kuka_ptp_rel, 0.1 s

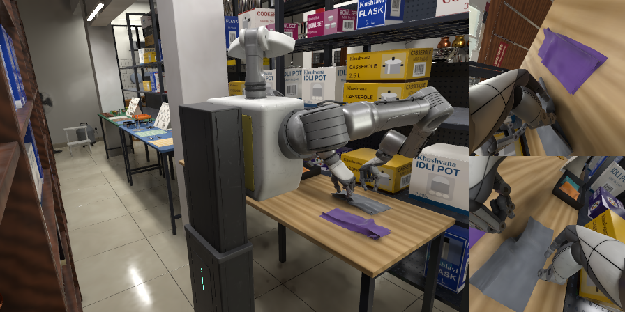R joints 91 30 -121 65 -27 41 112, 650 -16 61, -9 -20 -98, 5 98 -21, 17, tips 15 28 134, 16 74 135, 7 47 80, -11 43 71. L joints 83 45 -111 125 29 -41 29, 520 24 61, 38 19 -91, 0 98 20, 17, tips 15 -27 134, 17 -74 135, 7 -47 80, -11 -43 71. Torso joints 733. Base. Camera -484 -735 597, 50 82 -28, 84 -54 -6

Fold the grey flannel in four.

R: PTP_REL {A1 0.00, A2 -0.11, A3 -0.01, A4 -0.06, A5 0.02, A6 -0.03, A7 0.04}
R: GRIP(16.3)
L: PTP_REL {A1 -0.05, A2 0.14, A3 -0.02, A4 0.03, A5 -0.04, A6 0.06, A7 -0.08}
L: GRIP(16.8)
